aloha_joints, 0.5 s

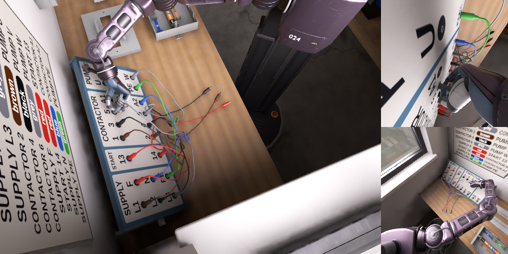R joints 73 76 -96 51 -26 65 -33, 502 -510 162, 93 20 -31, -36 64 -68, 0, tips 14 31 90, 15 50 92, 5 38 53, -8 37 47, -18 35 43. Torso joints 747. Base. Camera 750 -201 958, -33 -7 -94, -32 95 4
[1.282, 1.335, -1.670, 0.893, -0.459, 1.126, -0.571, 0.00, 0.014, 0.031, 0.090, 0.015, 0.050, 0.092, 0.005, 0.038, 0.053, -0.008, 0.037, 0.047, -0.018, 0.035, 0.043, 0.747, 0.000, 0.000, 0.000]

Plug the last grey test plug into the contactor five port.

[1.281, 1.334, -1.670, 0.893, -0.459, 1.126, -0.569, 0.14, 0.014, 0.022, 0.091, 0.015, 0.057, 0.092, 0.005, 0.037, 0.062, -0.008, 0.035, 0.052, -0.018, 0.033, 0.048, 0.747, 0.000, 0.000, 0.000]
